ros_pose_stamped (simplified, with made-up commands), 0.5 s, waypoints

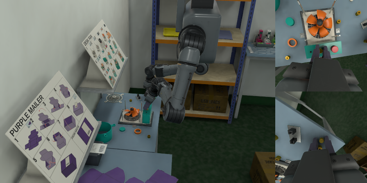R 286 -293 15, 0 0 -100, -71 -71 0, 27. L 279 -2 104, 35 -11 -93, -30 -96 0, 15. Base. Camera 101 1527 1134, 13 -85 -51, -99 -15 0
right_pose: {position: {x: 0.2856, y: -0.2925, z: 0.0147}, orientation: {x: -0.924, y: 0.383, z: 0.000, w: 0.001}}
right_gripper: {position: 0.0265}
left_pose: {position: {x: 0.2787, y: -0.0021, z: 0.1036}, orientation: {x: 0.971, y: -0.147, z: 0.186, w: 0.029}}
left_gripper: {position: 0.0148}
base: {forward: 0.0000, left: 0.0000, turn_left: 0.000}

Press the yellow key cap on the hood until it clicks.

right_pose: {position: {x: 0.2854, y: -0.2929, z: 0.0149}, orientation: {x: -0.924, y: 0.383, z: 0.000, w: 0.000}}
left_pose: {position: {x: 0.2785, y: -0.0017, z: 0.1016}, orientation: {x: 0.971, y: -0.148, z: 0.186, w: 0.028}}
left_gripper: {position: 0.0298}
base: {forward: -0.0001, left: -0.0001, turn_left: 0.000}
